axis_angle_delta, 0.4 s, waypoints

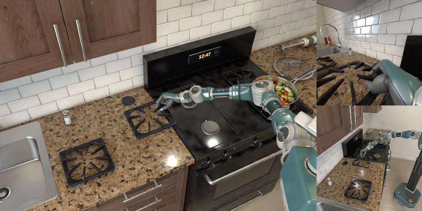R 604 -553 81, 56 41 -72, 79 -53 31, 0, tips 16 42 124, 17 54 124, 5 42 121, -10 44 56, -22 41 51. Base. Camera 478 528 1166, 8 -71 -70, -99 -12 0

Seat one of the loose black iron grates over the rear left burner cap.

position: -0.8 0.5 1.1; rotation: 0.58 -0.81 0.04 1.4; thumb: -0.2 3.8 -2.4; index: 0.2 -1.7 -0.8; middle: 0.0 0.0 -0.1; ring: 0.0 0.0 0.0; little: 0.1 0.0 0.1
base: -5.2 7.8 -9.3
